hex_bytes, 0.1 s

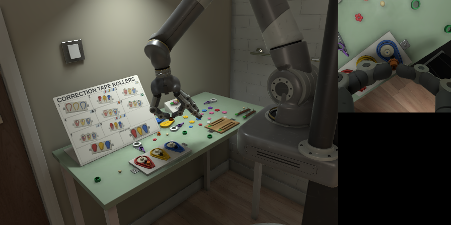R -22 438 976, 10 100 1, 99 -10 5, 5, tips 0 -16 158, 30 106 170, 0 12 160, -30 108 170. Base. Camera 569, -3 39 92, 100 7 0

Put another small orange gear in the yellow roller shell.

6E87788027FC818767FFF800800800800800800800800800800800800800800800
